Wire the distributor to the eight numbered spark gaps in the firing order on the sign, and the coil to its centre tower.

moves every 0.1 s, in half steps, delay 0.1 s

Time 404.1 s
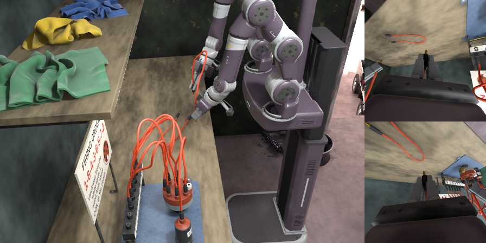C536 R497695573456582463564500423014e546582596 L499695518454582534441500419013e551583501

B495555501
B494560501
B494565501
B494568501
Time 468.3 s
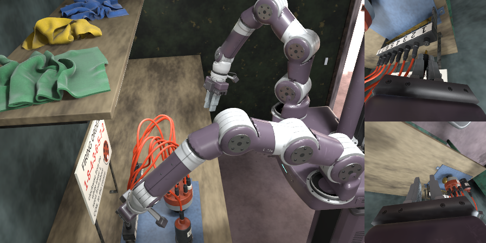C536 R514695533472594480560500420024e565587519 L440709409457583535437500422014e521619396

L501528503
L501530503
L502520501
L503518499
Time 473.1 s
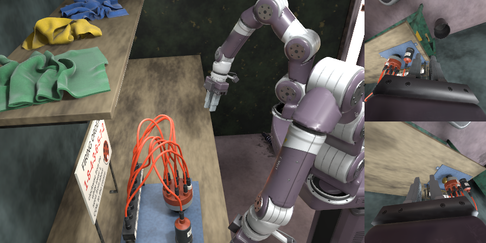C536 R514695533472594480560500420024e565587519 L520695369470594518447500415024e565583383

L503502499
hold
hold
hold
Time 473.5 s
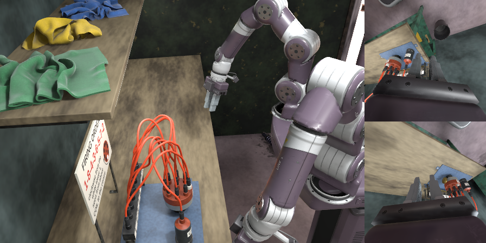C536 R514695533472594480560500420024e565587519 L520696369471594518447500415024e566583383

hold
L502498501
hold
hold
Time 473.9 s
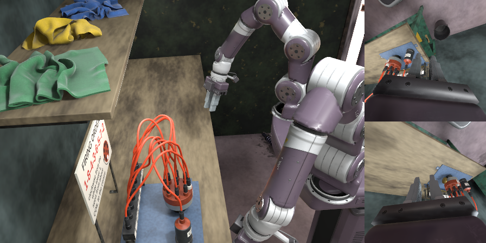C536 R514695533472594480560500420024e565587519 L520696369471594518447500415024e566583383

hold
hold
hold
hold
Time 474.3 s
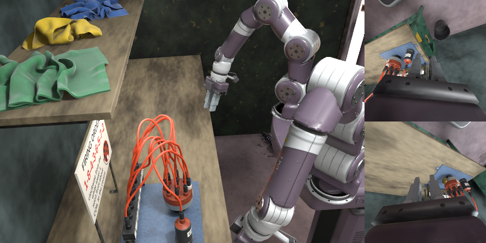C536 R514695533472594480560500420024e565587519 L520696369471594518447500415024e566583383

done
